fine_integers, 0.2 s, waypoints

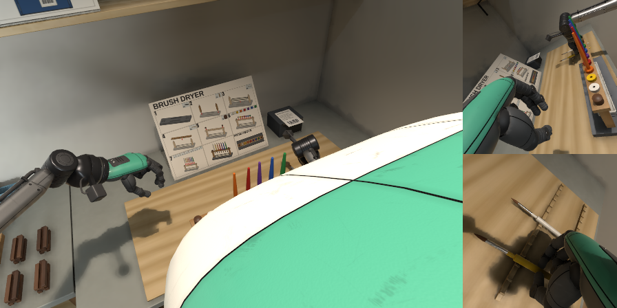R 528 -397 26, 2 23 -97, 0 -97 -23, 0, tips 18 35 106, 19 55 108, 6 44 64, -10 41 57, -21 40 52. L 554 99 250, 2 -27 -96, -35 90 -26, 22, tips 15 -28 124, 24 -65 125, 7 -65 125, -10 -40 66, -21 -39 60. Base. Camera 41 96 763, 69 -30 -66, -43 -90 -5
52773,-39679,2616,-29098,2,-316,0,1784,3505,10614,1884,5509,10798,628,4389,6390,-955,4062,5742,-2098,3995,5198,55408,9856,24984,5466,-30317,4174,2235,1492,-2796,12421,2415,-6540,12504,657,-6522,12538,-972,-3992,6598,-2122,-3926,5967,0,0,0

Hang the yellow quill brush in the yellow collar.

52788,-39679,2879,-29097,-125,-298,44,1855,3938,10395,1964,5116,10561,628,4492,6224,-1056,4159,5655,-2054,4002,5180,55397,9840,24999,5463,-30320,4173,2290,1502,-2780,12468,2417,-6545,12502,656,-6528,12535,-977,-3990,6574,-2101,-3936,5970,1,0,-1
